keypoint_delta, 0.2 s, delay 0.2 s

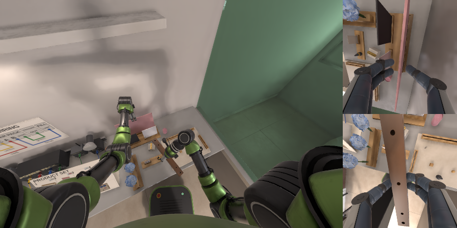R -25 743 224, -23 97 7, 73 13 68, 27, tips 0 -24 145, 12 21 146, -12 21 146. L -318 789 550, 7 99 -14, -42 16 90, 24, tips 0 21 145, 12 -20 146, -12 -20 146. Base. Camera 1831, 0 80 60, 100 0 0

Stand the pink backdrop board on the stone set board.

R500500500510501510489497491t500514496i500487496m500487496 L501525498498501505501500497t500500500i500500500m500500500 B500500500
